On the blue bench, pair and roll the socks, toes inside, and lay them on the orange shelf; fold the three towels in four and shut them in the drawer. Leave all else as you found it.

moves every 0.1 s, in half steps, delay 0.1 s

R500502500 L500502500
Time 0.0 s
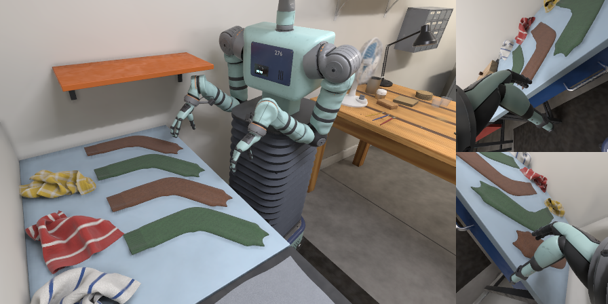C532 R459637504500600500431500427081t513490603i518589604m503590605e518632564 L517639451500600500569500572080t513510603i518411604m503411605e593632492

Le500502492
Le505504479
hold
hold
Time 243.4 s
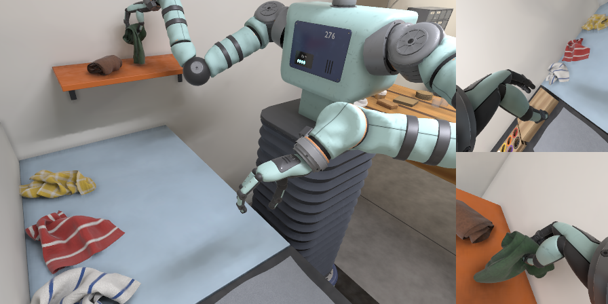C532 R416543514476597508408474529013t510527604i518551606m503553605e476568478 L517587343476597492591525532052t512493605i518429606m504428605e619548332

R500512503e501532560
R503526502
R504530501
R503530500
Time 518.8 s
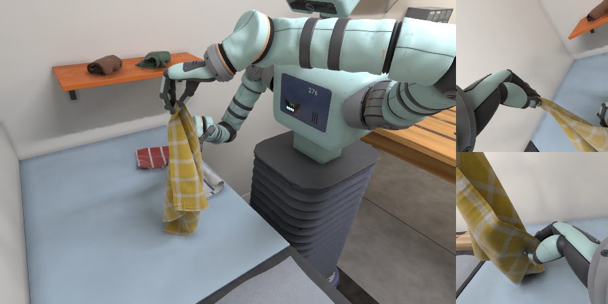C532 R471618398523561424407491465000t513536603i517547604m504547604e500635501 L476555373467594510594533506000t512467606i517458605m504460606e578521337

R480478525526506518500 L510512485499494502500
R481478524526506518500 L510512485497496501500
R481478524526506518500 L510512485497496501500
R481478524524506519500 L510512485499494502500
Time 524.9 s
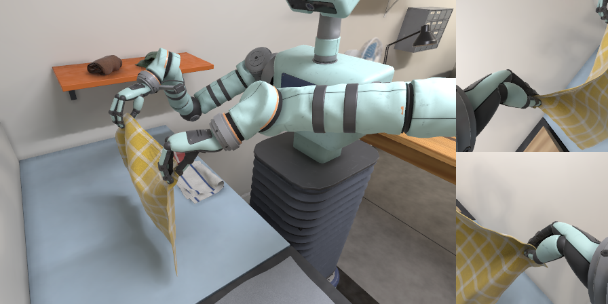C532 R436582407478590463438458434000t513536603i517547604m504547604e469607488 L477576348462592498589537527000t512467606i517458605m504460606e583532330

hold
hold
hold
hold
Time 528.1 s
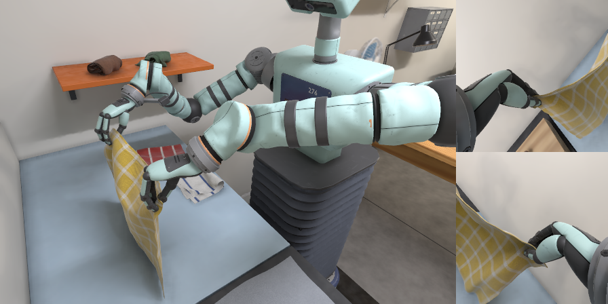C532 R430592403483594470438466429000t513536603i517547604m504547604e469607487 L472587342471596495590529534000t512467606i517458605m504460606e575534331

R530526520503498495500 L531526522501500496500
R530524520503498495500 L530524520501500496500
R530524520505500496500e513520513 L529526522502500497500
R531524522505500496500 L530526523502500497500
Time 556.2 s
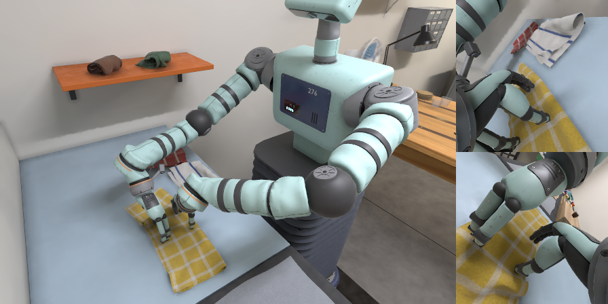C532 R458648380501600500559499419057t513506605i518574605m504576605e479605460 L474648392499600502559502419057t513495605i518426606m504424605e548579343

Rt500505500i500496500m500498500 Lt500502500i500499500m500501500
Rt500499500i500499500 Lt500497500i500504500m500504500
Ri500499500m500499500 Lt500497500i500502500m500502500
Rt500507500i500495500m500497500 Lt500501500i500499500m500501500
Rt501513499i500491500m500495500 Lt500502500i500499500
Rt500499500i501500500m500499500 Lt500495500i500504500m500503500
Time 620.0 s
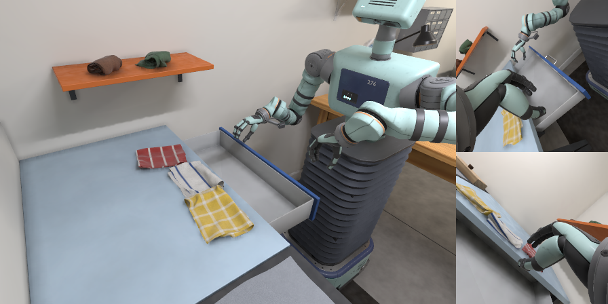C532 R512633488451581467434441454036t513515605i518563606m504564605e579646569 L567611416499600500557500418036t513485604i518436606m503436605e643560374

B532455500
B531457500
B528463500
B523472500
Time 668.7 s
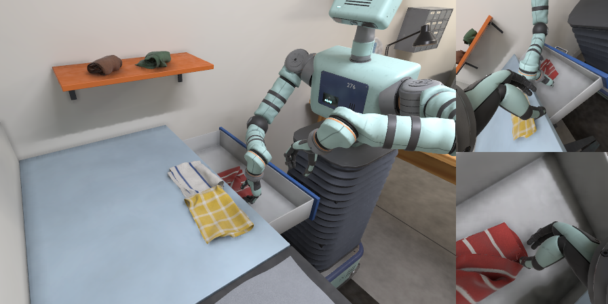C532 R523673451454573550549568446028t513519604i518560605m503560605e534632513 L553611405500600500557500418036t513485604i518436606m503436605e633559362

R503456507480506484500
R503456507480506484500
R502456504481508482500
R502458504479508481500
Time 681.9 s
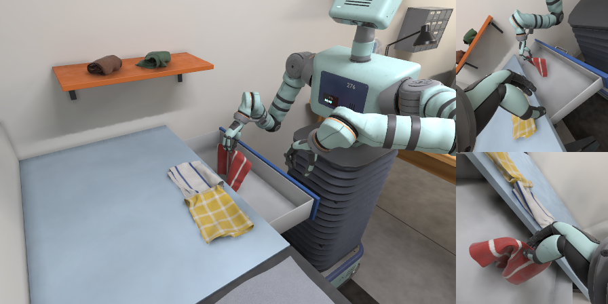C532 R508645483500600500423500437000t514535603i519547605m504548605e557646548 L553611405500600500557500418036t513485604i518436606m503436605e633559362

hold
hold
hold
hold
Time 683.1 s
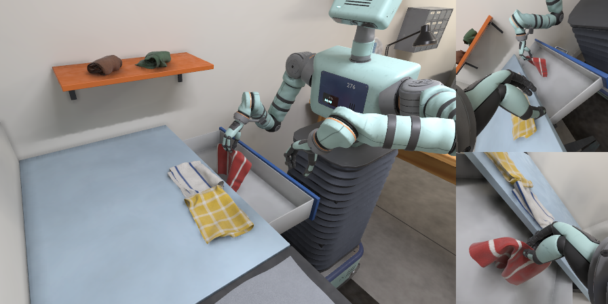C532 R508645483500600500423500437000t514535603i519547605m504548605e557646548 L553611405500600500557500418036t513485604i518436606m503436605e633559362

L498518530493500510500t500502500i500499500m500499500
L495532560488500518500t500503500i500498500m500498500
L496536570487500523500
L496538570486500524500i500498500m500498500
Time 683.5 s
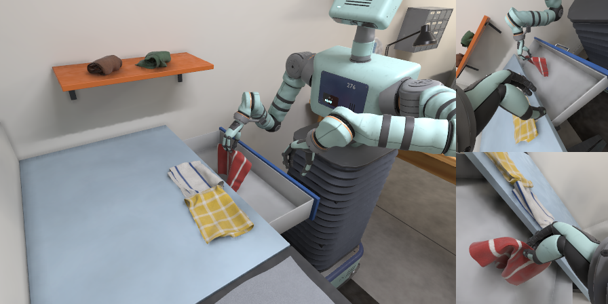C532 R508645483500600500423500437000t514535603i519547605m504548605e557646548 L552616413491599493557500418039t512487604i518435606m503435605e631561363

L496536570487500523500t500502500i500498500m500498500
L494536569487500523500i500498500m500498500
L494538569486500524500t500503500i500497500m500497500
L494538569486500524500
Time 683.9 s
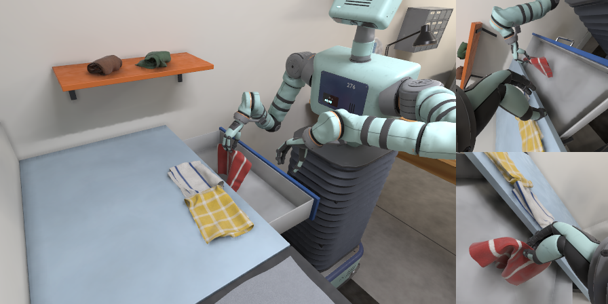C532 R508645483500600500423500437000t514535603i519547605m504548605e557646548 L550625430472594482557501418044t512489604i518432606m503432605e621568364

L494536569487500523500t500503500i500497500m500497500
L494536569487500523500
L494538569487500525500t500503500i500498500m500498500
L492538568487500525500
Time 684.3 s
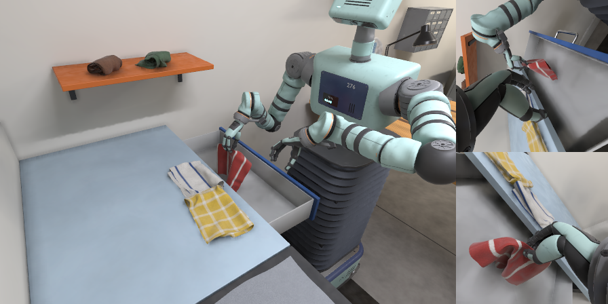C532 R508645483500600500423500437000t514535603i519547605m504548605e557646548 L548631443458587474557502418049t512491604i518430606m503430605e609586370

L486532563489500519500m500499500
L479528558491500513500
L476530556492500512500
L476528556494498513500
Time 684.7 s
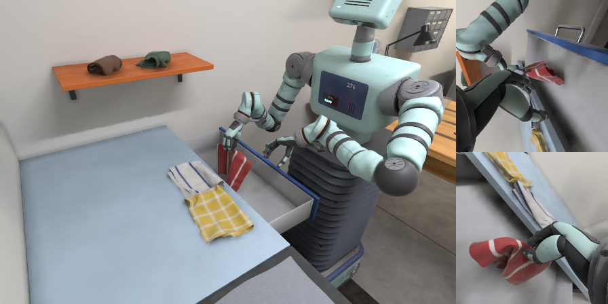C532 R508645483500600500423500437000t514535603i519547605m504548605e557646548 L544638456448579467557504418051t512493604i518429606m503429605e598600382

L477528557494500513500
L477528557494500513500e467534558
L477528555494500513500
L476528556492500512500
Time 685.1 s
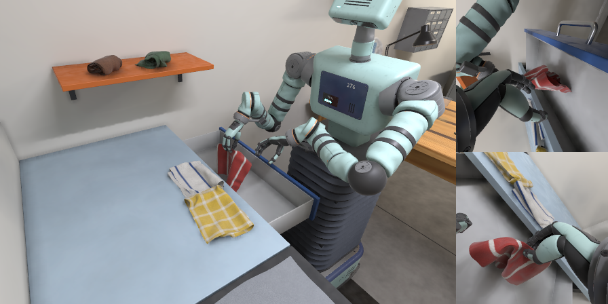C532 R508645483500600500423500437000t514535603i519547605m504548605e557646548 L538644469441572463557505418051t512493604i518429606m503429605e591609396

L476528556492500512500
L479526551495500511500
L488516531497500508500
hold
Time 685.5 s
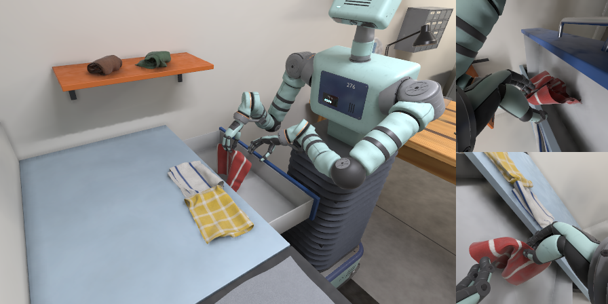C532 R508645484500600500423500437000t514535603i519547605m504548605e557646548 L532649480436565459557505418051t512493604i518429606m503429605e588615407

hold
hold
hold
hold
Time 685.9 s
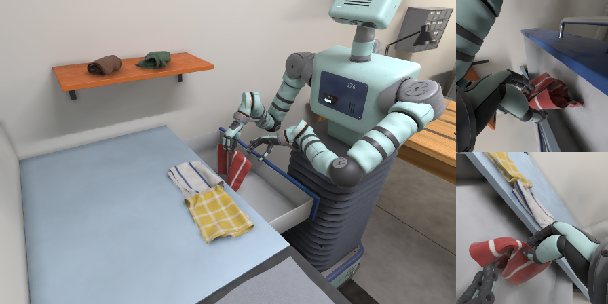C532 R508645484500600500423500437000t514535603i519547605m504548605e557646548 L532649481435564459557506418051t512493604i518429606m503429605e588615407

L500502500
L494508498
L486514495e491488499
L482518495
L482518495
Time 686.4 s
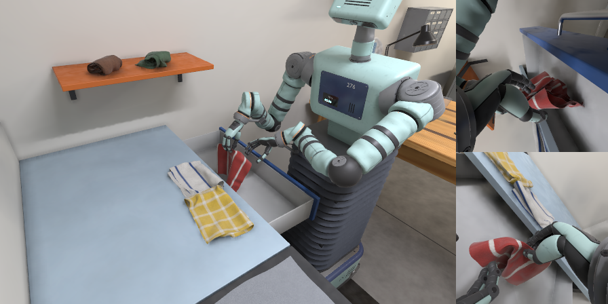C532 R508645484500600500423500437000t514535603i519547605m504548605e557646548 L529652480435564459557506418051t512493604i518429606m503429605e587614407

L483516496
L483516496
L483518496
L483516496
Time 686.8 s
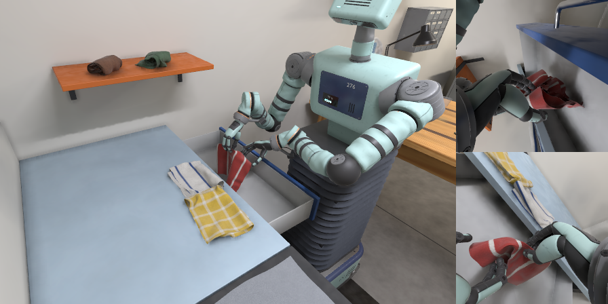C532 R508645484500600500423500437000t514535603i519547605m504548605e557646548 L524656479435564459557505418051t512493604i518429606m503429605e586613408

L491510496
hold
hold
L502500501t501497500i500502500m500502500
Lt501496500i500501500m500501500
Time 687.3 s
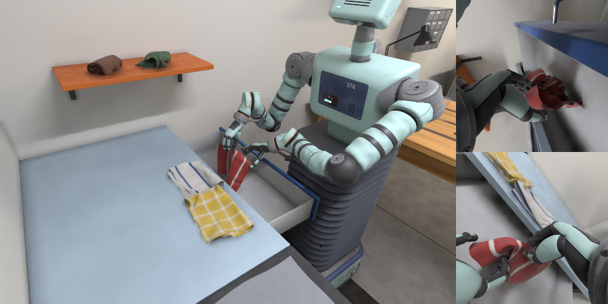C532 R508645484500600500423500437000t514535603i519547605m504548605e557646548 L523656478435564459557506418051t512493604i518429606m503429605e586613408

Lt501490500i500505500m500503500
Lt500497500i500501500m500501500
Lt500499500i500502500m500503500
Lt500498500i500502500
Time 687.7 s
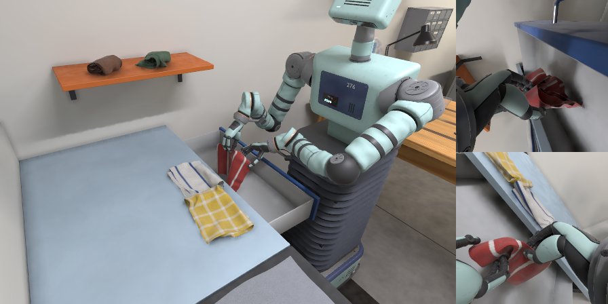C532 R508645484500600500423500437000t514535603i519547605m504548605e557646548 L523656478435564459557506418043t513487604i518432606m503432606e586613408

L502502501t500491499i500506499m500504499
Lt501486498i500510499m500505499
Lt500490498i500507499
Lt500495500m500504500
Lt500500501
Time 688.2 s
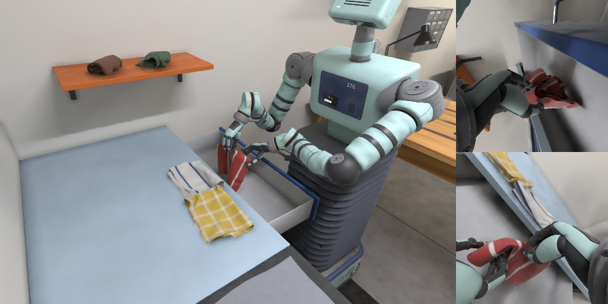C532 R508645484500600500423500437000t514535603i519547605m504548605e557646548 L523656479435564459557506418023t513475603i518441605m503437605e586613408

Lt500500501i500501500m500503500
hold
Lt500498500i500503500m500503500
L500502500t500494498i500505499m500504499
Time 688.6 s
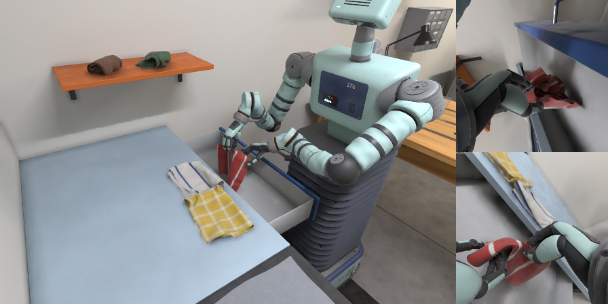C532 R508645484500600500423500437000t514535603i519547605m504548605e557646548 L523656479435564459557506418021t513475604i518442605m503440605e586613408

Lt500491498i500507499m500504500
Lt501489496i500508498m500505499
Lt501491497
Lt501493498i500505499m500504499
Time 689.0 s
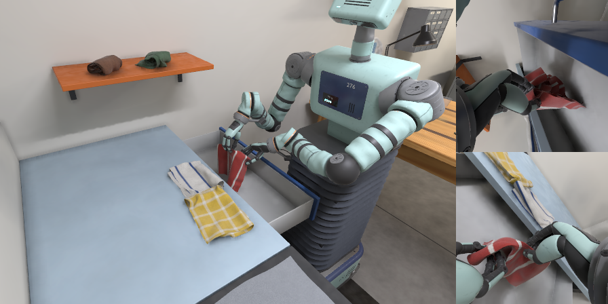C532 R508645484500600500423500437000t514535603i519547605m504548605e557646548 L523657479435564459557506418005t514466601i518450603m504445604e586613408

hold
Lt500495499i499505499m500503500
Lt500495499
Lt500494498i499506498m500503499
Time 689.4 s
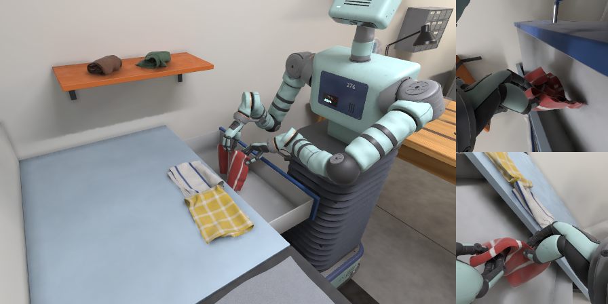C532 R508645484500600500423500437000t514535603i519547605m504548605e557646548 L523657479435564459557506418003t514465601i517450604m504448604e586613408

Lt501493498
Li500507498m500503499
Lm500502500
hold
Lt501492497i500508498m500503500
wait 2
Lt501491497i499509497m500503499
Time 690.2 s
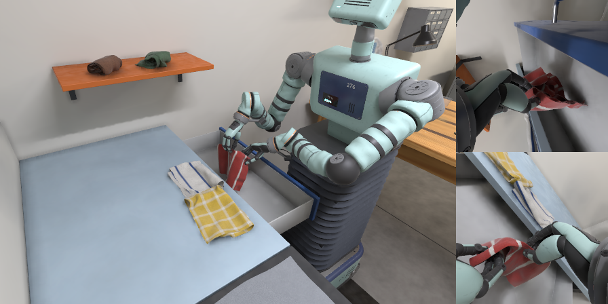C532 R508645484500600500423500437000t514535603i519547605m504548605e557646548 L523657479435564459557506418002t514465602i517450605m503451604e586613408

hold
R501500498500498500500 Lm500503499
R502498497500486500500 L502498501501500498500t501490496
R502498494497472501500 L504496501502500497500
R502498494497466501500 L507494500502500497500
R501496496499466502500 L507494500502500497500
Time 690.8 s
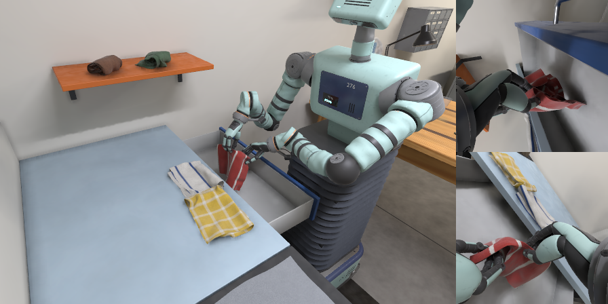C532 R508645482500600499433499426000t514535603i519547605m504548605e554644551 L523656479436566460557506418001t513465603i517450605m503451604e586613408

R502496494499466502500 L507494500502500497500
R503498492497466501500 L508494498502500497500
R500498493497466501500 L508494498502500497500
R500496493497468501500 L507494500502502497500
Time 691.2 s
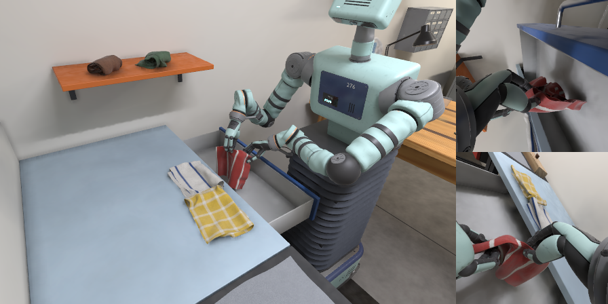C532 R508644481499600498454498411000t514535603i519547605m504548605e549642554 L525654479438568461557505418001t513465603i517450605m503451604e586612407

R502498494499468502500 L505492503505502493500
R503498495499470502500e483492500 L505490503505500489500
R505498493498472499500 L503490502505500489500
R505498493500470500500 L502490504507500490500
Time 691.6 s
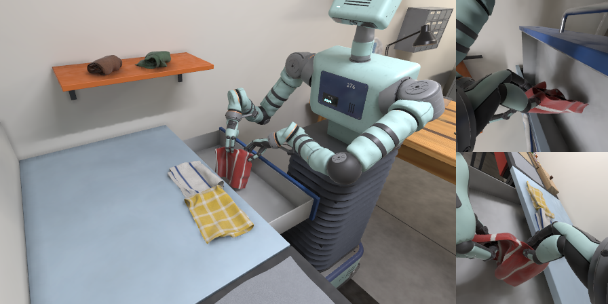C532 R508643479499600496477496403000t514535603i519547605m504547605e545640555 L526652479442573464557504418001t513465603i517450605m503451604e585610406

R505498493500470500500 L504488505507500490500
R503498492500470500500 L504488505507500490500e491480496
R503498492500470500500 L505488503507500490500
R505498493500472500500 L505490503505502489500
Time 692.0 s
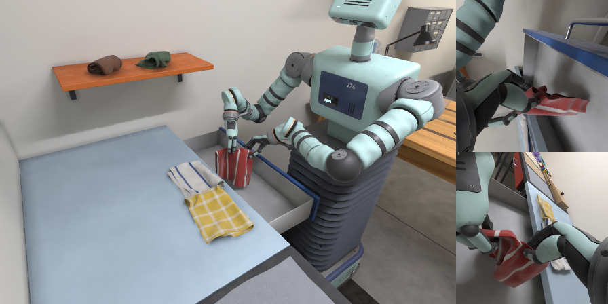C532 R509642478500600496503496400000t515535603i519547605m504547605e539636555 L526649480449580469557504418001t514465603i517450605m503451604e583606405

R505500493500472500500e480490491 L505490503505502489500
R505498493500470500500e479490488 L502490504508500488500m500503499
R505498493500472500500e478488490 L501488506511500484500
R506498495502476501500e477488491 L501486506512500479500i500510497
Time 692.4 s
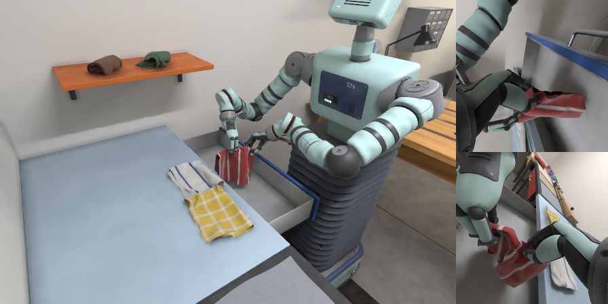C532 R509642476501600497523496403000t515535603i519547605m504547605e535634553 L527647481456586473557504418001t514465603i517450605m503451604e582603404

R507498493502476501500e478486490 L501484506513500477500
R507500493502476501500e478486490 L503486507514500476500
R507500493502476501500e479486488 L503486507514500476500t501489496m501503499
R507498493502476501500e477486487 L501486506513502477500
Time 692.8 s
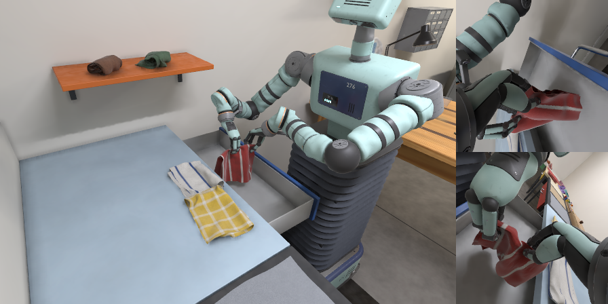C532 R510641475501600498541498409000t515535603i519547605m504547605e530631551 L527644483472594482557502418001t514465603i517451605m503451604e579597403

R507498493502476501500e477484487 L499486504513502477500
R507500493504476501500e480486486 L501488506512500479500i500510496m500504498
R505498496502486501500 L502492504509500487500
R503500499500496500500
